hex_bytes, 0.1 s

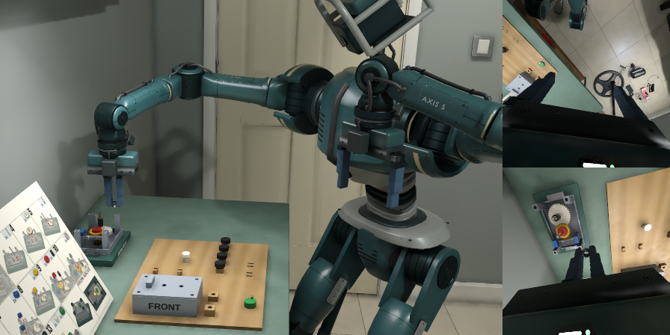R -314 520 1365, 0 100 1, 100 0 -3, 13. L 219 357 1026, 0 100 0, 60 0 -80, 110. Base. Camera 671, 1 30 95, 100 -3 0

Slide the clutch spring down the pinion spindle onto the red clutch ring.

84972182880B805815FF3800800800800800800000800800800
